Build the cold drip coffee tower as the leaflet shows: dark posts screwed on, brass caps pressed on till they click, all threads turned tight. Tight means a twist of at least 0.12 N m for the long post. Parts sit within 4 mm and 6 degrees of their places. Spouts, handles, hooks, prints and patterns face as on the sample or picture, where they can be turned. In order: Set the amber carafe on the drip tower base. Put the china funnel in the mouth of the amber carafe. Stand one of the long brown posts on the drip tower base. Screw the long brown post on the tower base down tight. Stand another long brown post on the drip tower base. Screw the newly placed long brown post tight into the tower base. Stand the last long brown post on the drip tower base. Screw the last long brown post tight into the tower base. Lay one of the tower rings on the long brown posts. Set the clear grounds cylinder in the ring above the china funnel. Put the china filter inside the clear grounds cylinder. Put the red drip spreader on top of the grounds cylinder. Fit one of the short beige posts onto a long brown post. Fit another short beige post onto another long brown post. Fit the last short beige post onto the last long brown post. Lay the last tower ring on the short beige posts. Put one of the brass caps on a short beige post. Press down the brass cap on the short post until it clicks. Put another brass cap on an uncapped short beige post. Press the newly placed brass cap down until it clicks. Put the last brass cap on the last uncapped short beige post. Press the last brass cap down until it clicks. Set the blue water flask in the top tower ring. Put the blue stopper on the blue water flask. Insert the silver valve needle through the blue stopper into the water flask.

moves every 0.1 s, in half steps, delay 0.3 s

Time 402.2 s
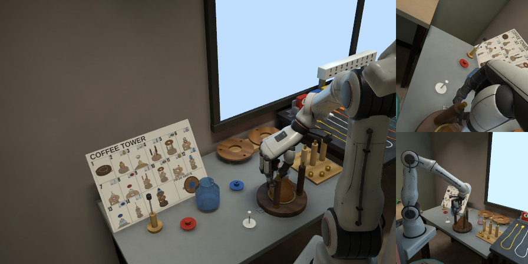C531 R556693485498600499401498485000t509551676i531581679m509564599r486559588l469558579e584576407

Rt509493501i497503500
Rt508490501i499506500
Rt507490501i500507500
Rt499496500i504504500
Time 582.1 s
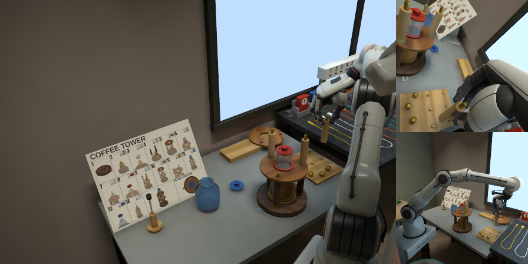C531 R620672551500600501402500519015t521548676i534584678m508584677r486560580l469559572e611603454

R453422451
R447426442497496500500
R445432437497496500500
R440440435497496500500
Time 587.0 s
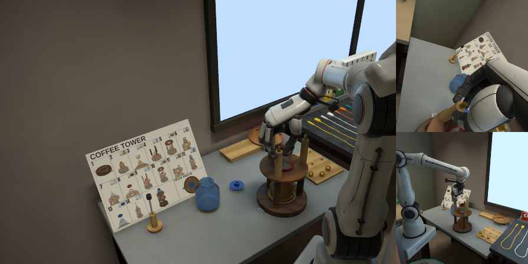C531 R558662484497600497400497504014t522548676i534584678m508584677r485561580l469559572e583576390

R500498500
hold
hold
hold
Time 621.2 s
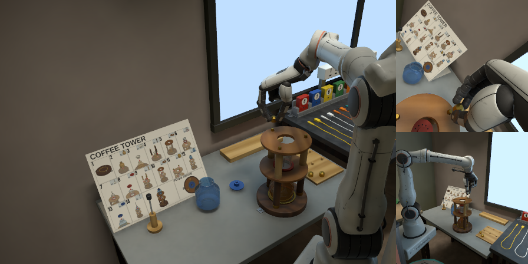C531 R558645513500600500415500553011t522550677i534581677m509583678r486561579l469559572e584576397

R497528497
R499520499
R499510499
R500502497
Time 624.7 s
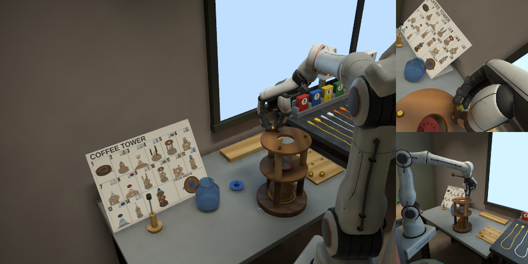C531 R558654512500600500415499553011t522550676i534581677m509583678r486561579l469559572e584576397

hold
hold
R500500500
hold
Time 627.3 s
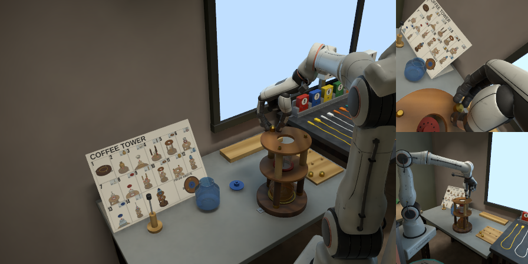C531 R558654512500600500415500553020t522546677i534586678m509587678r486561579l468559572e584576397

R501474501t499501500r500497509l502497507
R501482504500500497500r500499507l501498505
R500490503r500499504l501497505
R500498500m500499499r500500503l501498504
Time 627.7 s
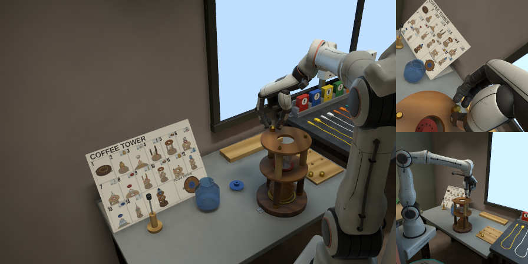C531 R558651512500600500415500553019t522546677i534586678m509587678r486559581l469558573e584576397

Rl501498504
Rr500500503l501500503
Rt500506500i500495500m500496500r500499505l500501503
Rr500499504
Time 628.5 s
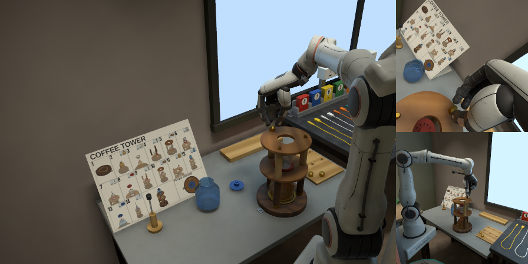C531 R558649513501600500415501553010t522551677i534581678m509583678r486557594l469555584e584576397

Rt500505500i500496500m500496500
Ri500497500m500496500
Rt500502499m500499500
R500502500t500506498i499496499m500498499r500500498l501500499
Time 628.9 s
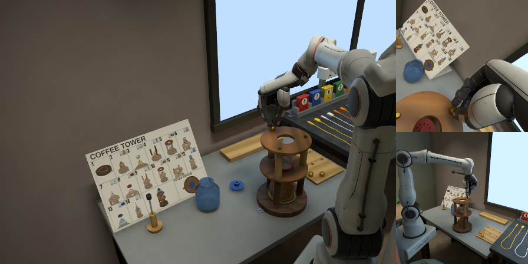C531 R558649513501600500415501553000t521557677i534575678m509578678r486557594l469555584e584576397

R500504500t501509497i499495498m500497498r500500496l501501497
R499506499t501510497m500496498r500500496l501501496
R500506497t501503499i499498499m500499500r500500496l501501496
R501508499r500500496l500501497
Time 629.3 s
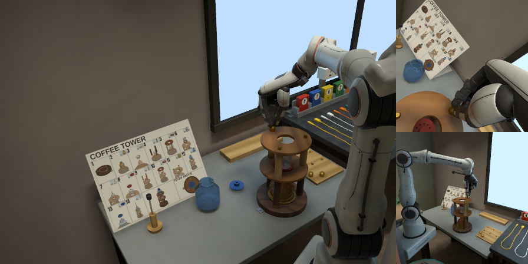C531 R558649513501600500415501553000t521560676i534573678m509575677r486557593l470555584e584576397

R501510499r500501496l500501497
R501514499t501506498i499496499m500498499
R503518497r499501499
R504520499
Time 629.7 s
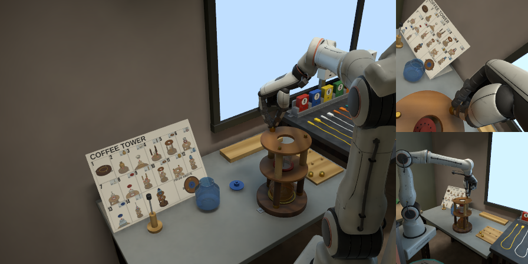C531 R558650513501600500415500553000t521561676i534574678m509575677r486557587l470557579e584576397

R504524499
R503528497t501507498i499495498r500501499
R504532496t501508498m500497499r500502498l500500499
R506536497t501509497i499494498r500501497l500501498
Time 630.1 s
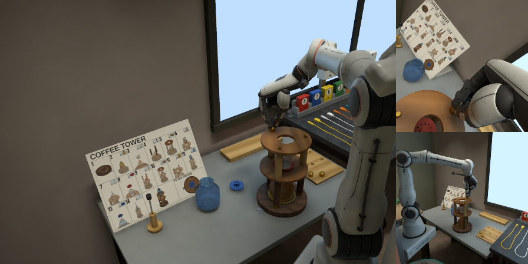C531 R558651513500600501415500553000t521561676i534574679m509575677r486558586l470557577e584576397

R506540497
R504544496t501510497m500495499r500501497l501501497
R499500501500500500500
R499500501497500500500i497493497r500501497l500501498
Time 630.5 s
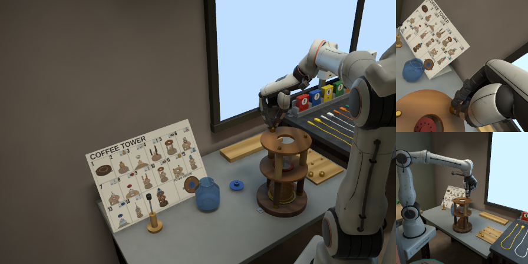C531 R558651513500600502415499553000t522562676i535574679m509575677r486559583l469558576e584576397

hold
Rt501508497i498495498m499497498
Rt501505498i499496498m499499499r500500501l501499501
Ri499496499r500500503l501498503
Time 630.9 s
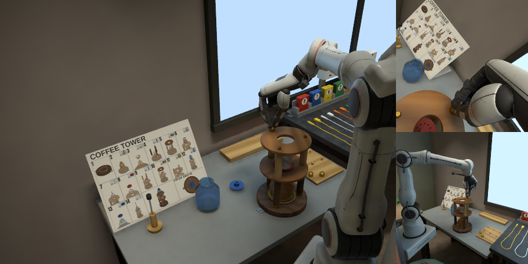C531 R558651513500600501415499553000t521562676i534573678m509574677r486560580l469559573e584576396

R500500500499500499500t501505499r500499502l501499502
R500480500t501499500i500501500m500503500r500499503l501499502
R506456503t500488501i501511501m501511501r500499503l500499502
R531444508500504500500t500482501i500510499m501515501r500498509l501498508
R559452514500510500500t500483500i499514499m500512500
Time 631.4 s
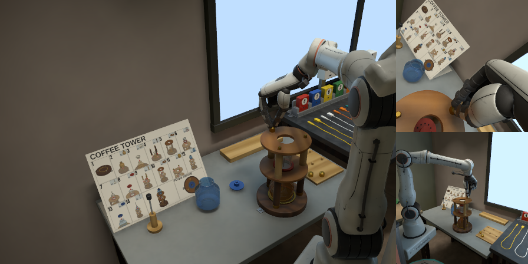C531 R558650513500600501415500553000t521561676i534574679m508575677r486560583l469558575e584576397

R582478519500516500500i499510500m500506500r500499506l501499505
R596504522499522499500i500507500r500500503l500500503
R592536521499524499500
R582558519499524499500
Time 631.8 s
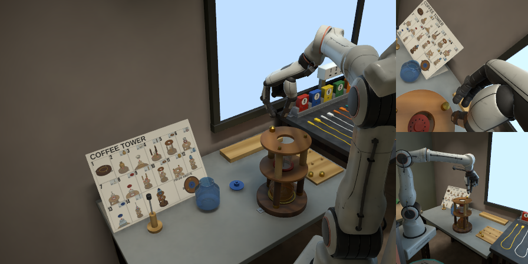C531 R564641515500600501417500556021t521545677i534585678m509589678r486557591l470556582e584576397

R572576515500524497500
R564584515500522497500
R557588511500522497500
R552592510501524499500
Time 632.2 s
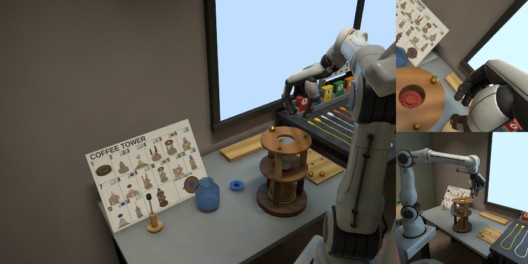C531 R584647519500600500428500569028t521542676i534592678m509591678r486557594l470556585e585576401

R545594508503524497500
R542596508503524497500
R541598507501524499500
R541598507500524497500
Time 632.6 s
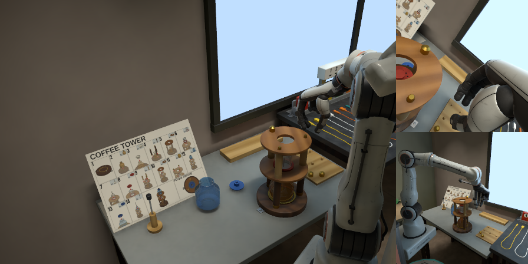C531 R597665522500600499441501581029t521542676i534592678m509591678r486557594l470556585e587576405

R542596508501522496500
R542594508503522497500
R540592505501518499500
R530584504501510499500
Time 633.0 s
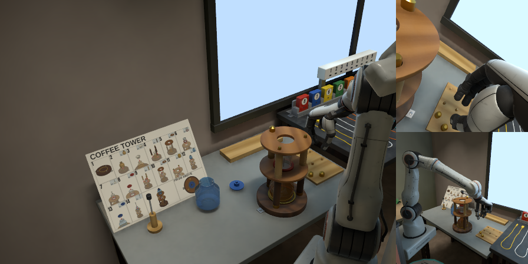C531 R607686524500600498456501590029t521542676i534592678m509591678r486557594l470556585e590577412

R516570501
R504554499503502497500
R500528497
hold
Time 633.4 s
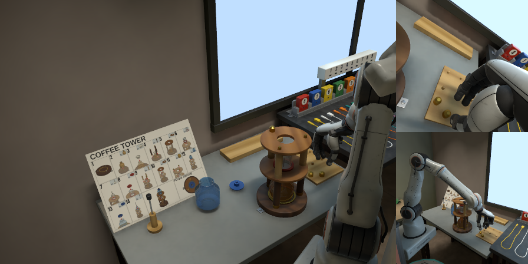C531 R615706526500600498468502595029t521542676i534592678m509591678r486557594l470556585e596580422

R499500499
hold
hold
hold
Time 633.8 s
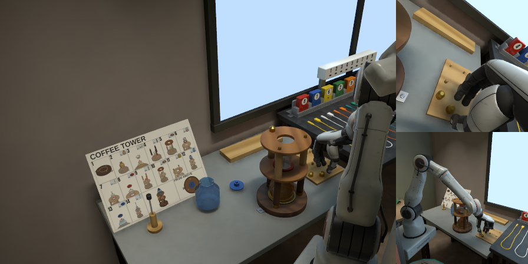C531 R616713526501600499468501595029t521542676i534592678m509591678r486557594l470556585e598582425

hold
R497500497
hold
R499498499
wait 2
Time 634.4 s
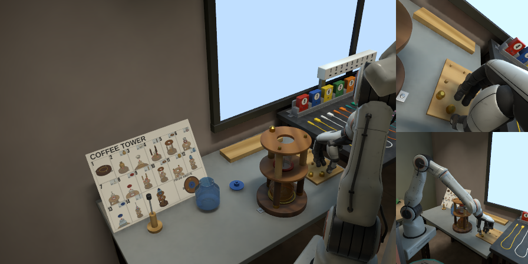C531 R616713526501600499468501595029t521542676i534592678m509591678r486557594l470556585e598582425

R494516500
R490532501501502501500
R492538503
R496528501501500501500
R499516499
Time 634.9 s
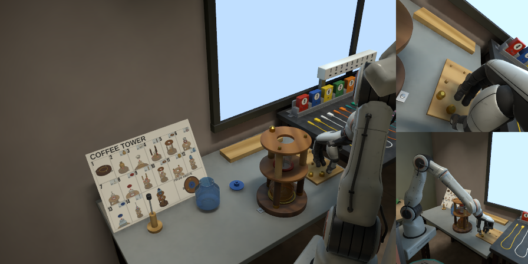C531 R615714526501600500468501595029t521542676i534592678m509591678r486557594l470556585e598582426

hold
hold
hold
R499500499t500504500i500496500m500495500
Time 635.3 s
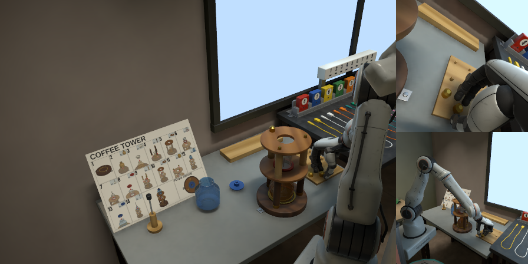C531 R614721527500600500469500595029t521542676i534592678m509591678r486557594l470556585e599584430

hold
Rt500504500i500496500m500495500
R499500499t500503500i500496500m500495500
Rt500503500i500496500m500495500
Rt500503500i500496500m500495500
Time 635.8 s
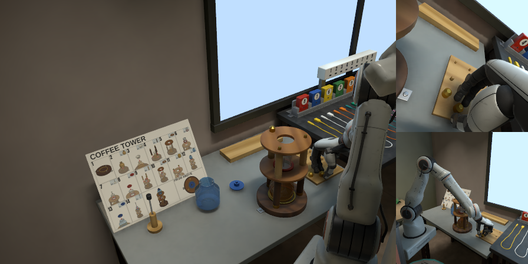C531 R614721527500600500469500595022t521545676i534589678m509587678r486557594l470556585e600584430

Rt500499500i500496500m499500500
Ri500496500m500501499
Ri500495500
Rt500502500i499500500m500498500
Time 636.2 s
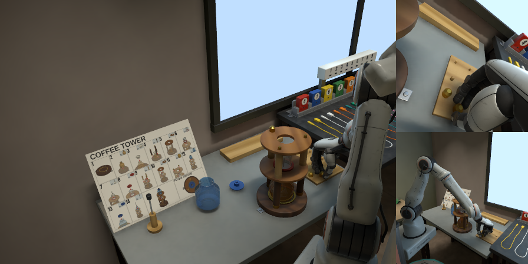C531 R614721527500600500469500595015t522547677i534584678m509583678r486557594l470556585e600584430

Rt500507498i499500499m500496499r500500498l501500498
Rt501509498i499499499r500500496l501500496
Ri500497499r500500496
Rt500508498m500496498r500500496l501501496
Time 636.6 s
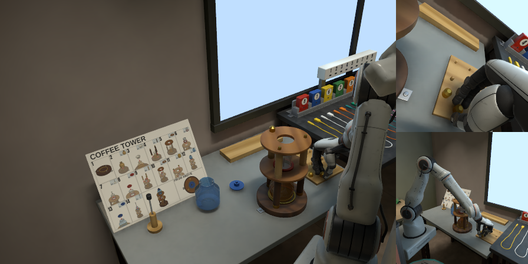C531 R614721527500600500469500595015t521545677i534580678m509583678r486557594l470556585e600584430

R500494500i499496499r500500496l501501496
R500474500r500500496
R499448499m499495498r499501496l500501497
R496422496500496500500r499501496l500501497
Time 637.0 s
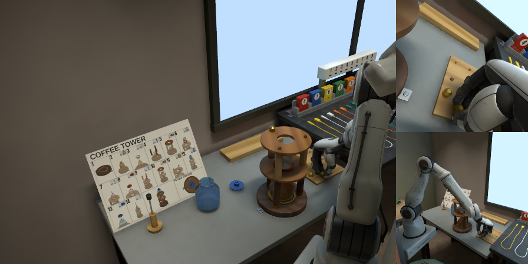C531 R614721527500600500469500595013t522548676i534581678m509582678r486557589l470556580e600584430

R491410492500494500500
R489400489499490499500t501509498m500495498r500501497l500501497
R484398485497484500500t501511497i500495498m500494498
R483396483499482501500r500502498l500501498
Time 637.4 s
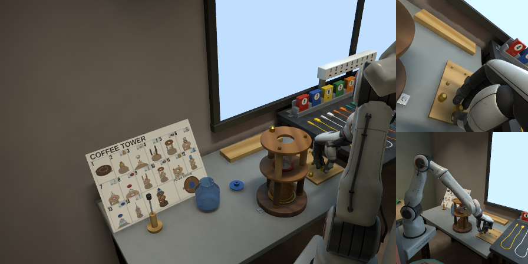C531 R614711526500600500468499595012t522548676i533581678m509582678r486557584l470558576e597581424

R484396485499482501500t500511497i499495498m500493497
R483396486497482500500r499502499
R482396485497482500500r499502499
R479394482499482501500
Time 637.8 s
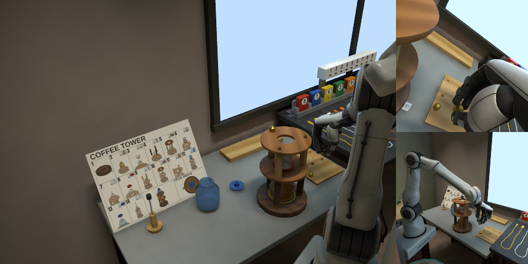C531 R611689524500600501458499591011t522549676i534580677m509582678r486559581l469559573e591577412

R477394480497482503500
R473398476497482503500
R469402472499480501500
R460404466499480501500
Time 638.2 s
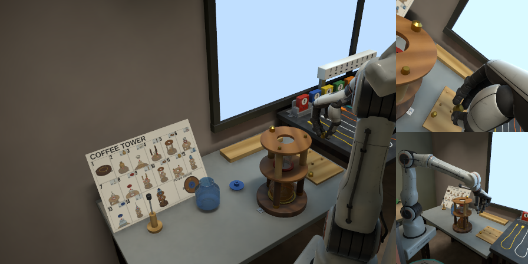C531 R607667520501600501447500585011t521548676i533580677m509582678r485561580l469559573e587576403

R453414459497482500500
R443434449497482500500
R435456441497482503500
R435490441497486503500
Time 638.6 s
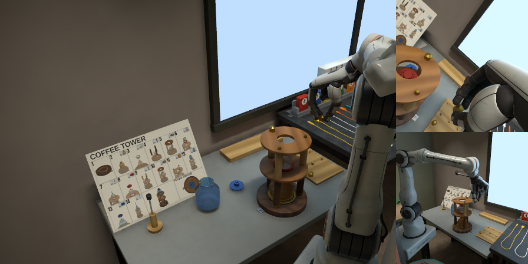C531 R600645514500600501435499576011t521548676i533580677m509582678r485561580l469559573e584576397

R446522449499492501500
R466542469499496501500
R486546489
R497528500
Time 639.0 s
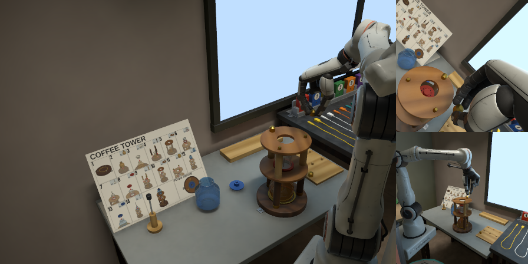C531 R587636502501600501427500568011t521548676i533580677m509582678r485561580l469559573e580576386

R500510500t501509497i500497499r500501499
Rt501511497
Rt500508498i500498500m499494498
R500500500
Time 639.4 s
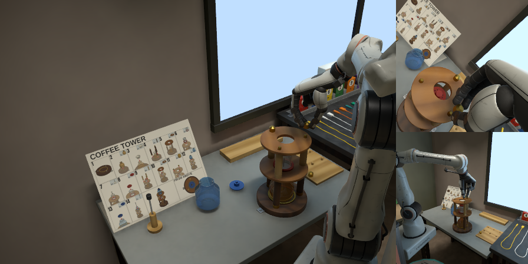C531 R583644498500600500426500567011t521548676i533580677m509582678r485561580l469559573e579577382

R499512501t500507498
R499526501
R497530500
R500522500
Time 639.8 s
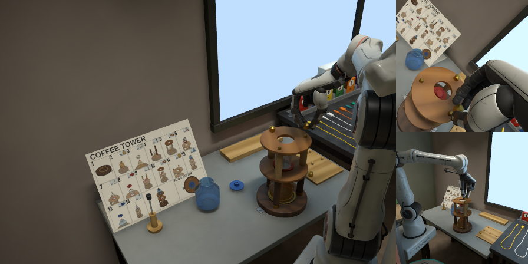C531 R583644498500600500426500567012t522548676i534580678m508582678r486561579l469559572e579577382

R500512500
R500502500500500500500
hold
hold
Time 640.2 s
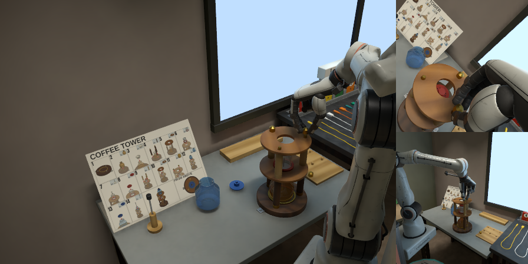C531 R582650498500600500426500567012t522548676i534580678m508582678r486561579l469559572e579577382

R500500500
R500502500
R500504500
R500506500
R500506500
R500508500
